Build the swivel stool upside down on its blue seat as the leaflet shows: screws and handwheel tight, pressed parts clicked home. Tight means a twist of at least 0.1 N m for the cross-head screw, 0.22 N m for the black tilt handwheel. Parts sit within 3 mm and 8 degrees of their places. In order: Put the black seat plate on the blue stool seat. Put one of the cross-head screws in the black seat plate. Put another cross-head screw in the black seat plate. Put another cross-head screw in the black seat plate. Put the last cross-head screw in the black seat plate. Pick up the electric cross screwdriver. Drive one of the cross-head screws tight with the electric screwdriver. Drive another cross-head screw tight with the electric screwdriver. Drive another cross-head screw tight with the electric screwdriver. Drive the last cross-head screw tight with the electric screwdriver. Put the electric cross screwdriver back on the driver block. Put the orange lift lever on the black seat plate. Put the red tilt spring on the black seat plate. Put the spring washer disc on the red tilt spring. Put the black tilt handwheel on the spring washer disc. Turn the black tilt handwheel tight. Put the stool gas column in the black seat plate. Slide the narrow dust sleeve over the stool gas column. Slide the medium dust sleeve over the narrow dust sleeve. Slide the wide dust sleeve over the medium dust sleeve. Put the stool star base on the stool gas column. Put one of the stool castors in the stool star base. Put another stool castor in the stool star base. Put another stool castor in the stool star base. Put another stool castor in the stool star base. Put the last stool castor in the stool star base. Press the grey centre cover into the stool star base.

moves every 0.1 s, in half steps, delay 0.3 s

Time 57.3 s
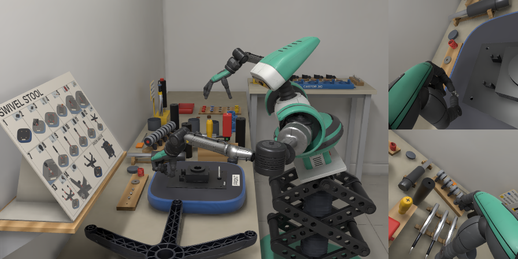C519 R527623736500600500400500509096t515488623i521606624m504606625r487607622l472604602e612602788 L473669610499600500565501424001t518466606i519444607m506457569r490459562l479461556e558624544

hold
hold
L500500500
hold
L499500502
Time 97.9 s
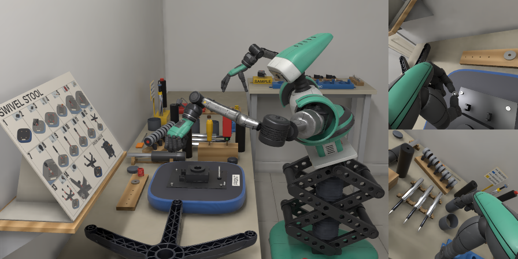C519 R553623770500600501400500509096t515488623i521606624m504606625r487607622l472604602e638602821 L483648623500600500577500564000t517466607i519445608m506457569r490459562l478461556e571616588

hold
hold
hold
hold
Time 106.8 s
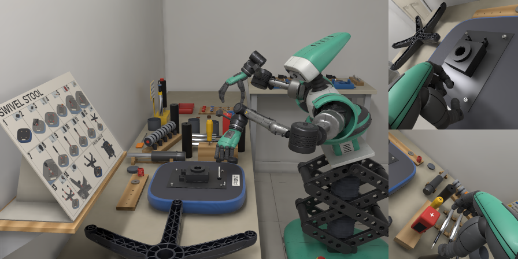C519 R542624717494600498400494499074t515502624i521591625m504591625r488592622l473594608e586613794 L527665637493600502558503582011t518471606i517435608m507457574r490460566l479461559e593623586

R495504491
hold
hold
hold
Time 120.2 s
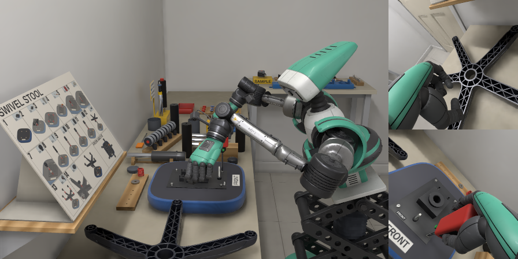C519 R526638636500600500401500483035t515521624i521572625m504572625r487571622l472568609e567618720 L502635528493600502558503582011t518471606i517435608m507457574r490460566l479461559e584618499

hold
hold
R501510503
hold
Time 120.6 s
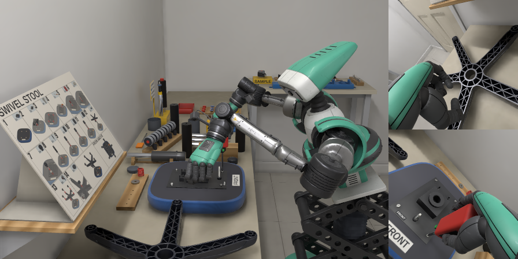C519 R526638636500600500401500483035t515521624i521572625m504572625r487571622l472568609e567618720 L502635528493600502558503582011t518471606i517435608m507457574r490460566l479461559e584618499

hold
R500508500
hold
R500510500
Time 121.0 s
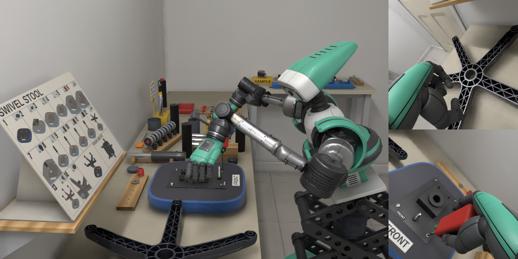C519 R527639636500600500401500483035t515521624i521572625m504572625r487571622l472568609e567618720 L502635528493600502558503582011t518471606i517435608m507457574r490460566l479461559e584618499

hold
hold
hold
hold
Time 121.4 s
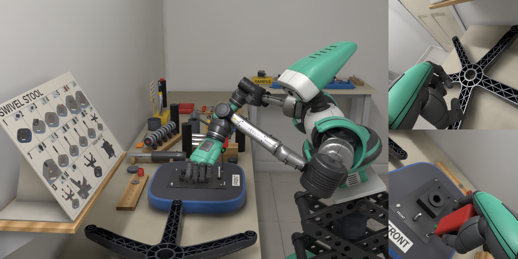C519 R526639636500600500401500483035t515521624i521572625m504572625r487571622l472568609e567618720 L502635528493600502558503582011t518471606i517435608m507457574r490460566l479461559e584618499

Rt506546479m501484494r502491498
hold
Rt510547479i498475491r501491497
hold
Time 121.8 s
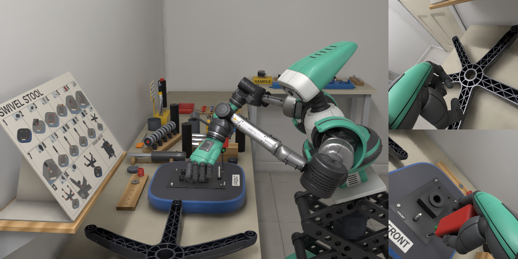C519 R526639636500600500402500483035t512521624i522571625m504572626r487572622l472568609e567618720 L502635528493600502558503582011t518471606i517435608m507457574r490460566l479461559e584618499

hold
Rt516548479i498477492m499484495r500491498
hold
Rt521548479i498479493
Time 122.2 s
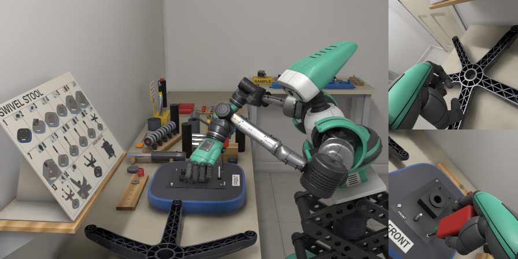C519 R527639636500600499402499482035t507521624i522569625m506572625r488574622l472568609e567619720 L502635528493600502558503582011t518471606i517435608m507457574r490460566l479461559e584618499

R498506504
R498492504t522548478
R500478504
R500476504t523549478i498478492m499483494
R501478503499504502500t513548479i499477491m499484494r500493498
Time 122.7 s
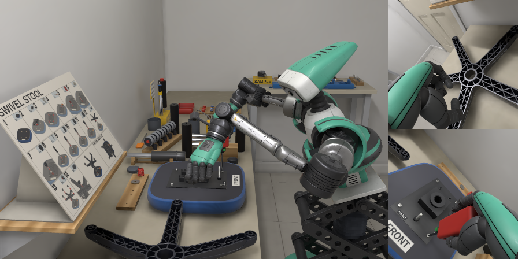C519 R527639636500600499402500481035t506521623i521568625m506573626r488575622l472568609e568619720 L502635528493600502558503582011t518471606i517435608m507457574r490460566l479461559e584618499

R501478503501486503500
R499478502501468503500
R500478500499468502500
R503498499500474500500
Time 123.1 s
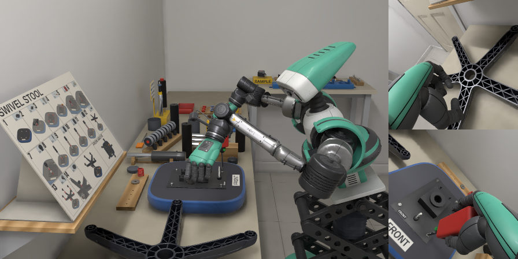C519 R527638636501600500402501480035t508520624i521569625m506573626r488574622l472568609e567619720 L501635528493600502558502582011t518471606i517435608m507457574r490460566l479461559e584618499

R500502500500478500500
R500500500500480500500t507547479i498474491r501495499
R502498501500480500500
R502498501500480500500
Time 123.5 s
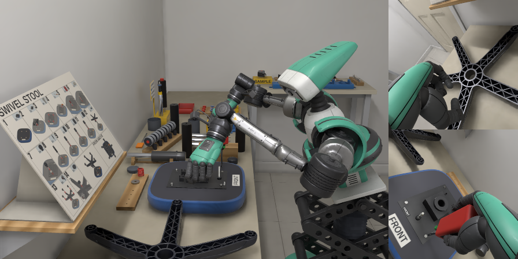C519 R527636636499600500409499459035t512521624i522571625m505572625r487573621l472568609e570620723 L502635528493600502558503582011t518471606i517435608m507457574r490460566l479461559e584618499

R502498501500488500500
R500498500500496500500
Rt506547479m500485495
hold
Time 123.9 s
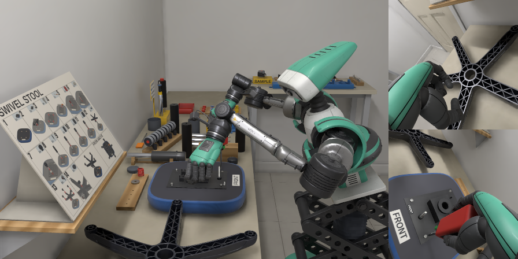C519 R526636636500600500416500445035t512521624i521571625m505572625r487573621l472568609e571622724 L501635528493600502558502582011t518471606i517435608m507457574r490460566l479461559e584618499

hold
hold
R503482499
R497468501t505547479
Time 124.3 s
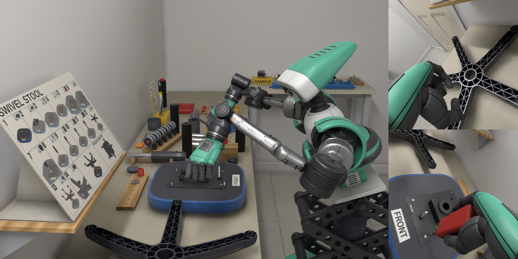C519 R526636636500600500417500444035t511521624i521571625m505572625r487573621l472568609e571623724 L501635528493600502558502582011t518471606i517435608m507457574r490460566l479461559e584618499

R472466502500506500500e489480486
R445476504500514500500e484482479
R421488508500522500500e480484473
R409496510500526500500e477488469
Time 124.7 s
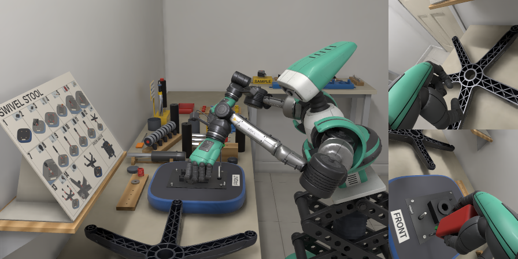C519 R526633636500600500417499444035t510521624i521571625m505572625r487573621l472568609e570621724 L501635528493600502558503582011t518471606i517435608m507457574r490460566l479461559e584618499

R404496510502526501500e475488464
R403498509502526501500e473490458
R403498509501526503500e474488457
R404500510499526502500e474488452
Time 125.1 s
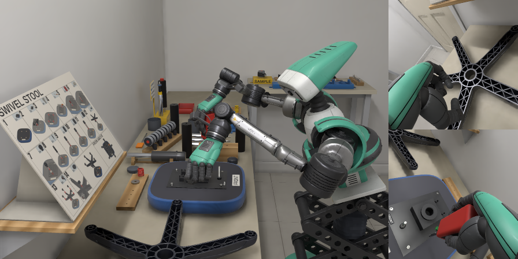C519 R511630638500600499410500456035t508521624i521570625m505573626r487574621l472568609e566618718 L501635528493600502558503582011t518471606i517435608m507457574r490460566l479461559e584618499

R415500510500524500500e480488455
R432502507501520503500
R461510503501512503500
R484518501
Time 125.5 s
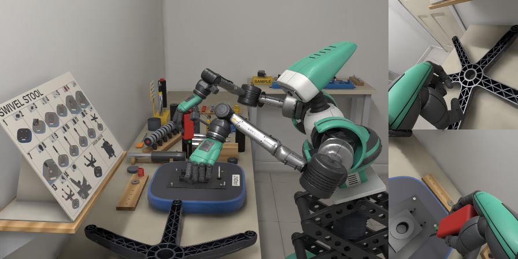C519 R489630640501600500403501474035t508521624i521570625m505573626r487574621l472568609e560616708 L501635528493600502558503582011t518471606i517435608m507457574r490460566l479461559e584618499

R497514501
hold
hold
hold
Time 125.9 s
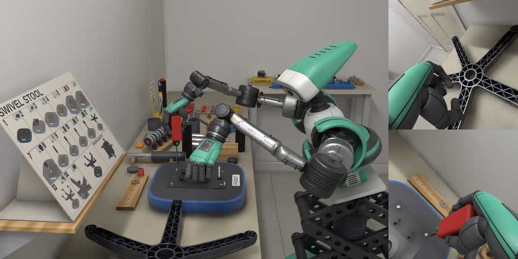C519 R479633640501600500401501483035t508521624i521570625m505573626r487574621l472568609e558615703 L501635528493600502558502582011t518471606i517435608m507457574r490460566l479461559e584618499

hold
hold
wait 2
R502498492
R501500485
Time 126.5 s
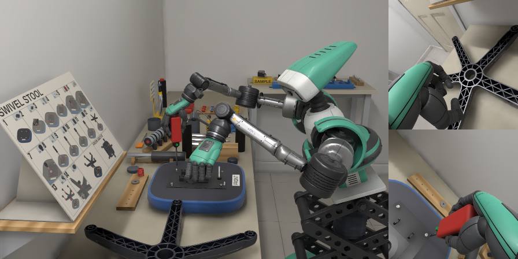C519 R479634641500600500401500483035t508521624i521570625m505573626r487574621l472568609e558616703 L501635528493600502558502582011t518471606i517435608m507457574r490460566l479461559e584618499

hold
R500498496
hold
hold
hold
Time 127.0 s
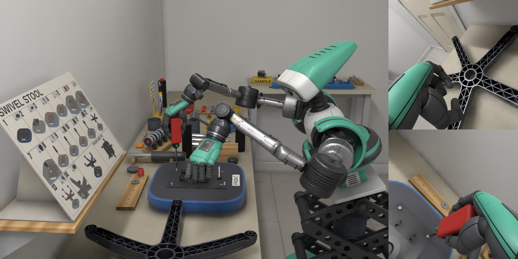C519 R479634639500600500401500483035t508521624i521570625m505573626r487574621l472568609e557616702 L501635528493600502558502582011t518471606i517435608m507457574r490460566l479461559e584618499

R503502499
R503506499
R502508501
R500508500
R500508500
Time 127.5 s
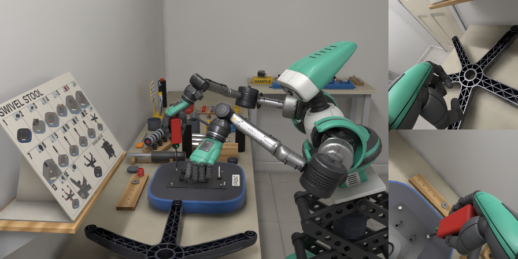C519 R479635638500600500401500483035t508521624i521570625m505573626r487574621l472568609e557616702 L501635528493600502558502582011t518471606i517435608m507457574r490460566l479461559e584618499

R502508501
R502510501
R502512501
hold
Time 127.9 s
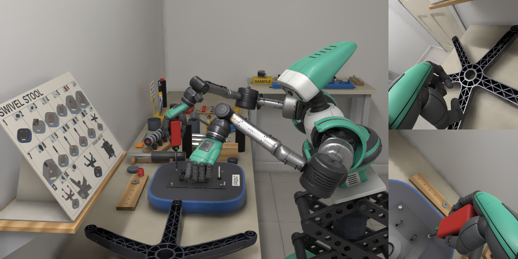C519 R479637638500600500401500483035t508521624i521570625m505573626r487574621l472568609e557617702 L501635528493600502558502582011t518471606i517435608m507457574r490460566l479461559e584618499

hold
hold
hold
hold
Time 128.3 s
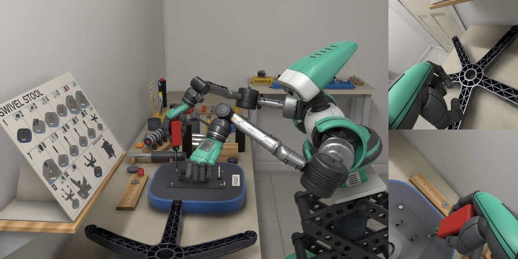C519 R479637638499600500401499483035t507522623i521570625m505573625r487574621l472568609e557618703 L502635528493600502558503582011t518471606i517435608m507457574r490460566l479461559e584618499

hold
hold
hold
R499512502
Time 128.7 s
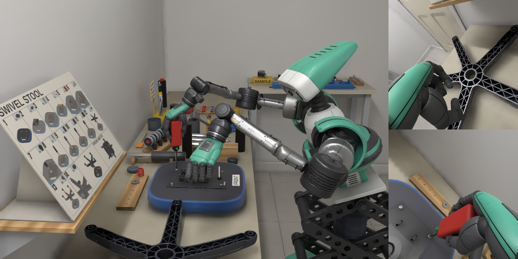C519 R479637638500600500401499483035t507522623i521570625m505573625r487574621l472568609e557618703 L502635528493600502558503582011t518471606i517435608m507457574r490460566l479461559e584618499

hold
hold
hold
hold
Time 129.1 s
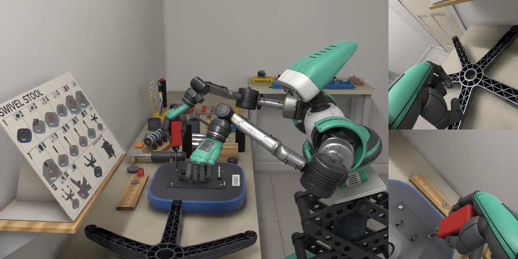C519 R479637638499600500401499483035t507522623i521570625m505573625r487574621l472568609e557618703 L502635528493600502558503582011t518471606i517435608m507457574r490460566l479461559e584618499

hold
hold
hold
hold
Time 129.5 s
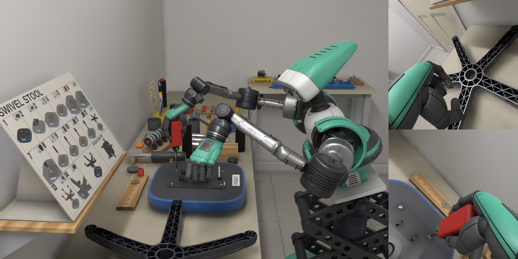C519 R479637638500600500401500483035t507522623i521570625m505573626r487574621l472568609e557618703 L502635528493600502558503582011t518471606i517435608m507457574r490460566l479461559e584618499

R501512503
hold
hold
hold
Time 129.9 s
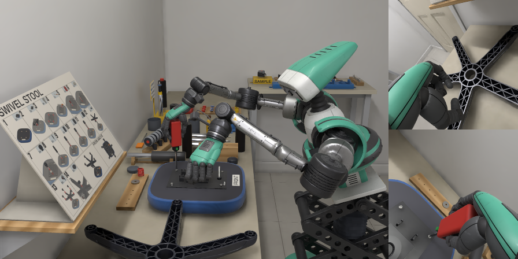C519 R479637638500600500401500483035t507522623i521570625m505573626r487574621l472568609e557618703 L502635528493600502558503582011t518471606i517435608m507457574r490460566l479461559e584618499

R499512502
Rt509546480r500494499
hold
hold
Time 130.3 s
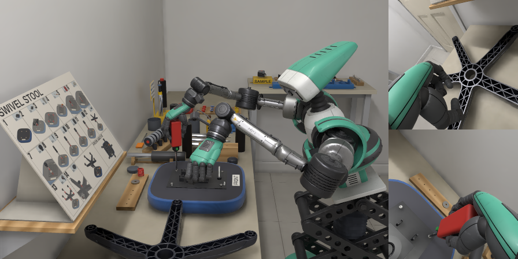C519 R479638638499600500401499483035t507522623i521570625m505573626r487574621l472568609e557618703 L502635528493600502558503582011t518471606i517435608m507457574r490460566l479461559e584618499

hold
R499512502
hold
hold
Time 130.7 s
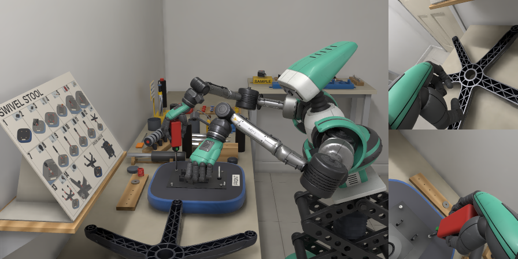C519 R479638638500600500401499483035t507522623i521570625m505573626r486574621l472568609e557618703 L502635528493600502558503582011t518471606i517435608m507457574r490460566l479461559e584618499

hold
hold
R499512502
hold
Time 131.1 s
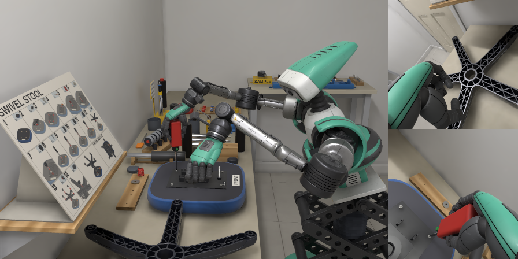C519 R479638638500600500401500483035t507522623i521570625m505573626r486574621l472568609e557618703 L502635528493600502558503582011t518471606i517435608m507457574r490460566l479461559e584618499

R501512503
hold
R499512502
hold
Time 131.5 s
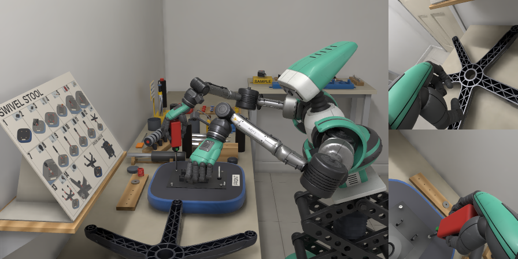C519 R479638638500600500401500483035t507522623i521570625m505573626r486574621l472568609e557618703 L502635528493600502558503582011t518471606i517435608m507457574r490460566l479461559e584618499

hold
hold
R501512503
hold
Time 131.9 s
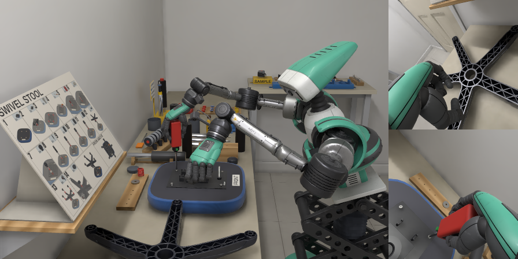C519 R479638638500600500401499483035t507522623i521570625m505573626r486574621l472568609e557618703 L502635528493600502558503582011t518471606i517435608m507457574r490460566l479461559e584618499

R499512502
hold
hold
hold
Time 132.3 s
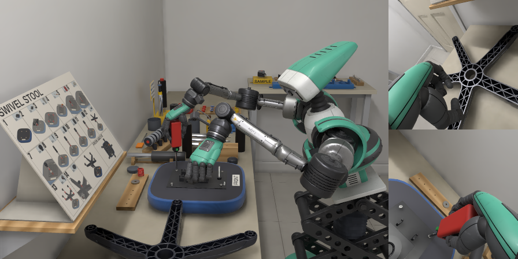C519 R479638638499600500401499483035t507522623i521570625m505573626r486574621l472568609e557618703 L502635528493600502558503582011t518471606i517435608m507457574r490460566l479461559e584618499

R501512503
R501512503
hold
hold
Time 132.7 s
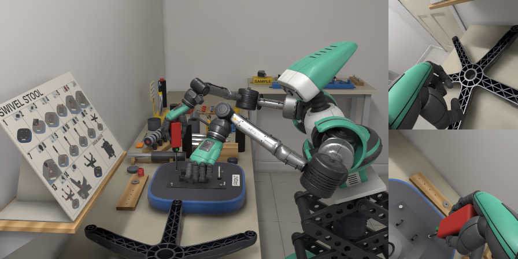C519 R479638638500600500401500483035t507522623i521570625m505573626r486574621l472568609e557618703 L502635528493600502558503582011t518471606i517435608m507457574r490460566l479461559e584618499

R499512502t511545480m500483495
hold
hold
Rt515545481i499476491
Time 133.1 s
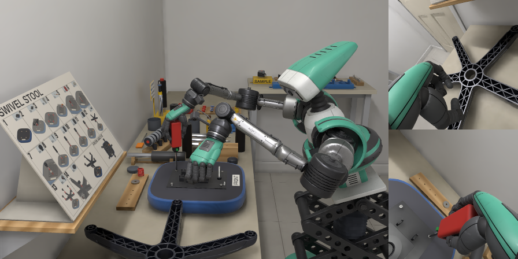C519 R479638638499600500402499483035t506522623i521570625m505573626r486575621l472568609e557619703 L502635528493600502558503582011t518471606i517435608m507457574r490460566l479461559e584618499

Rt519545481i499478492
Rt524545482i499480493
Rt529545482i499483494m498482494
hold
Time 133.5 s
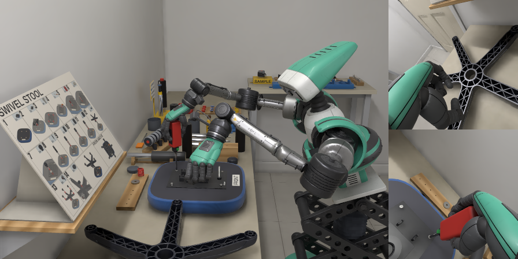C519 R479639638499600500402499481032t496523621i521566624m506574626r487578622l472568609e557619703 L502635528493600502558502582011t518471606i517435608m507457574r490460566l479461559e584618499

R501504503t531546481m497481494
R501490503
R501478503t532546480i497482493r501492498
R501478503t533547479
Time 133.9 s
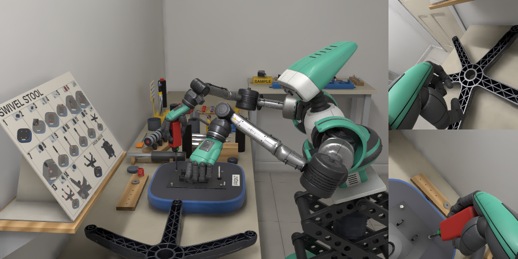C519 R479639638499600499402499481031t495523621i523565624m507574625r486576622l472568609e558619703 L502635528493600502558503582011t518471606i517435608m507457574r490460566l479461559e584618499

R502478501502504501500
R504478500502494501500t520546481i498480492m498483494r502493499
R503480499502486501500
R503480499501484503500
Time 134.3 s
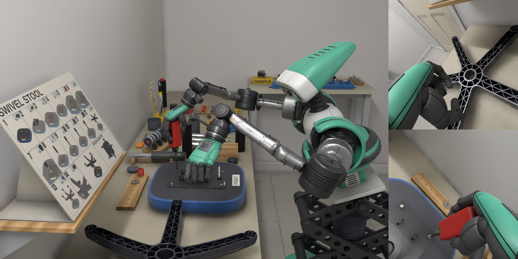C519 R479638639501600499402501480033t499522622i522566625m507574626r486574621l472568609e557619703 L501635528493600502558502582011t518471606i517435608m507457574r490460566l479461559e584618499

R504480497501482503500
R505490498503480499500r502493499
R502508501503480499500
R499506502500480500500
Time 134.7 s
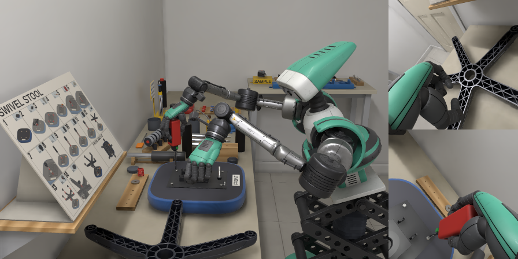C519 R479635639499600499405499469034t504522623i523569625m506574626r486573622l472568609e558619704 L501635528493600502558502582011t518471606i517435608m507457574r490460566l479461559e584618499

R500502500500482500500
R502498501t511546480i497476492r502494499
R503498499500496500500
hold
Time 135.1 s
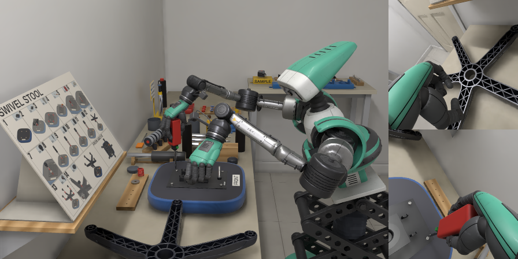C519 R479636639500600500411500455035t506522623i523569625m506574626r486571622l472568609e558620704 L501635528493600502558502582011t518471606i517435608m507457574r490460566l479461559e584618499

Rt510545480i498475491r503493498
R502492501
R502480501
R501468494500502500500t509545480
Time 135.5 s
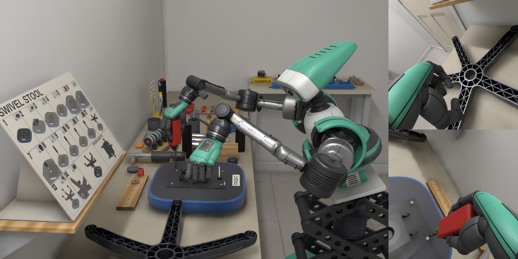C519 R479636638500600500412500452035t506522623i522570625m506574626r485571622l472568609e558620704 L501635528493600502558502582011t518471606i517435608m507457574r490460566l479461559e584618499

R500468473500508500500
R496474447500514500500
R494484424503522499500e486470438
R492492410502526501500e484470423
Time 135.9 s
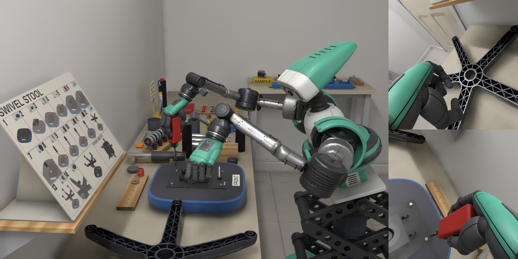C519 R479632638500600499412500453034t504522623i523569625m506574626r485572622l472568609e557619703 L501635528493600502558503582011t518471606i517435608m507457574r490460566l479461559e584618499

R492496405502528501500e490474415
R494498411500528500500e492476410
R497498423500524500500e498482417
R496506443501518503500e504484442
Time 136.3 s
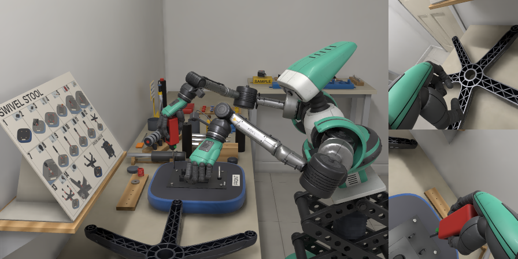C519 R478630621501600500405501468034t503522623i523569625m506574626r485573622l472568609e554613690 L501635528493600502558503582011t518471606i517435608m507457574r490460566l479461559e584618499

R497514470e502486472
R500516491t510544481e501498498
R502508501500500500500e499502502
Re501502503
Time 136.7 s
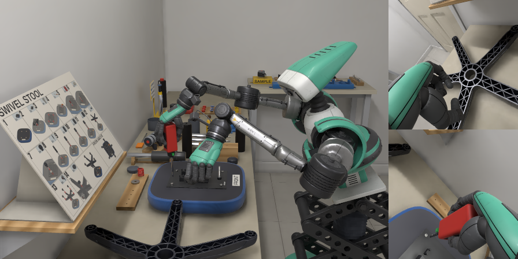C519 R476631606501600500401501483034t503523623i523569625m506574626r485573622l472568609e553609673 L501635528493600502558502582011t518471606i517435608m507457574r490460566l479461559e584618499

hold
hold
R501498498
R498502495
